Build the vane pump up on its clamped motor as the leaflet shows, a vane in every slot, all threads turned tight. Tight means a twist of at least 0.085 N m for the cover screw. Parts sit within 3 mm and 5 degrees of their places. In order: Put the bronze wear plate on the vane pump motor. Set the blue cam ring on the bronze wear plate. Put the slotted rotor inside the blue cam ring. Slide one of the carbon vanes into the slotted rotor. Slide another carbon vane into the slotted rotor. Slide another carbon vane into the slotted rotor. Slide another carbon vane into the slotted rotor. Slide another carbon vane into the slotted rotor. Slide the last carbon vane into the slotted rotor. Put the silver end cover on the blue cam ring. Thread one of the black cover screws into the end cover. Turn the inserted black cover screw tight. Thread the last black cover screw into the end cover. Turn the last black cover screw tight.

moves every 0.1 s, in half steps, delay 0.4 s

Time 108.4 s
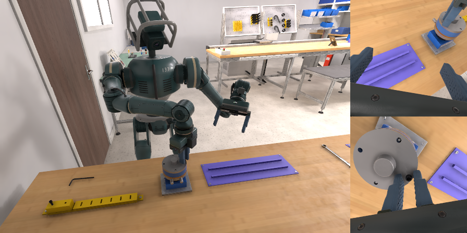C529 R503619380500600500561500579017e436568414 L551603406459558430414500551110e574626496

R500500500500508500500
R500500500500546500500
R500500500500588500500
R500500500500608500500e503510501
R500500500500610500500
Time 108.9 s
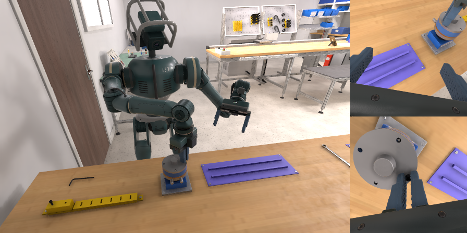C529 R503619380500600500561500579009e436568414 L551603406459558430414500551110e574626496

R500500500500610500500
R500500500500612500500
R500500500500612500500
R500500500500612500500
R500500500500610500500
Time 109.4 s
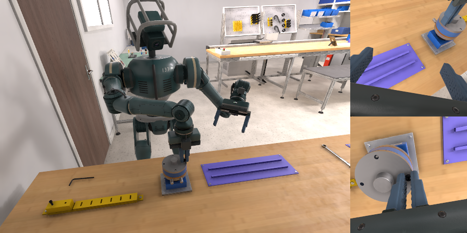C529 R503619380500600500600500508009e436569414 L551603406459558430414500551110e574626496

R502500499500610500500
R502500499500610500500
R502500499497610499500
R502500499497612499500
R502500499500610500500
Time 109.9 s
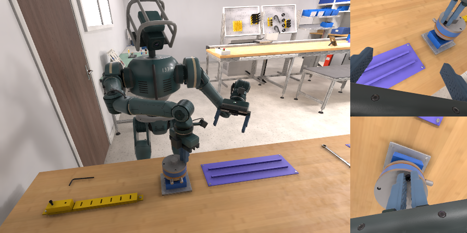C529 R503619380500600501557501418009e436569414 L551603406459558430414500551110e574626496

R502500499500612500500
R502500499499612498500
R502500499499610498500
R502500499500610500500e499508503
R502500499500612500500
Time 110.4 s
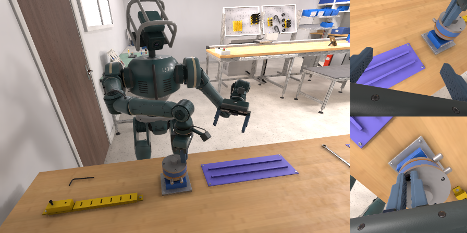C529 R503619380499600500459500409009e437570414 L551603406459558430414501551110e574626496

R502500499500612500500
R502500499500610500500
R502500499500612500500
R502500499498612501500
R501500497498610501500
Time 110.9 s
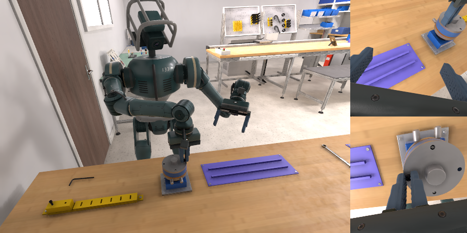C529 R503619380500600500401500488009e437571414 L551603406459558430414500551110e574626496

R499500498499612498500
R500500500499610498500
R500500500500612500500e506512501
R500500500500606500500
R500500500500572500500
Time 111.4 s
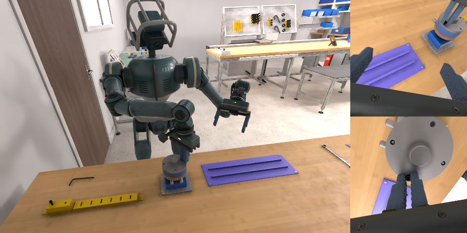C529 R503619380500600500438500579009e437572414 L551603406459558430414500551110e574626496

R500500500500532500510
R500500500500510500508
hold
R500500500500500500500
hold
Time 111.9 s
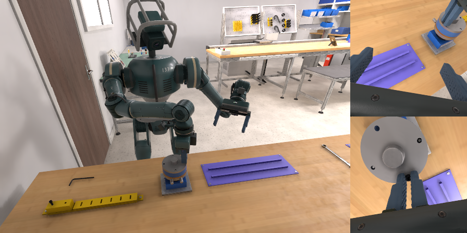C529 R503619380500600500518500598009e437574414 L551603406459558430414500551110e574626496

hold
R500500500500454500500
R500500500500408500500
R500500500500390500500
R500500500500388500500
R500500500500386500500
R500500500500388500500
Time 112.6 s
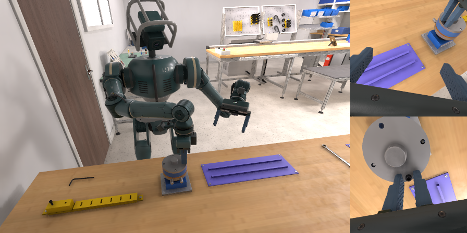C529 R503619380500600500497500600017e437574414 L551603406459558430414500551110e574626496

R500500500500390500500
R500500500500388500500
R500500500498386501500
R499500498498390501500
R500500500500390500500
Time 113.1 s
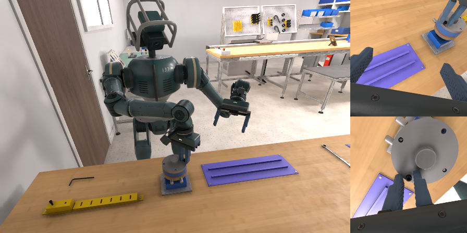C529 R503619380500600500413500548017e436572414 L551603406459558430414500551110e574626496

R500500500500388500500
R500500500500388500500
R500500500500388500500
R500500500500390500500
R500500500500388500500
